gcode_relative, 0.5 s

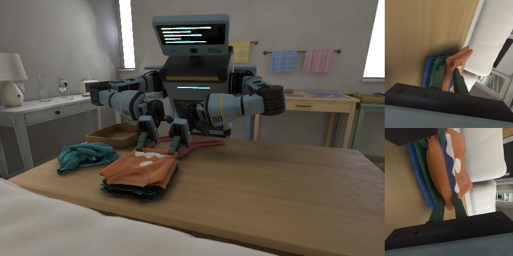R 591 -74 65, 84 10 -53, 53 -1 85, 22. L 595 50 64, 84 -6 -53, 54 1 84, 22. Base. Camera 1244 322 354, -92 -28 -27, -29 96 0

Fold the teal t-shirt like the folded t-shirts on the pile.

T1 G91 G1 X-0.2 Y0.3 Z2.6
T2 G91 G1 X-0.5 Y0.1 Z3.2 A0.0 B0.0 C0.0 S21.8
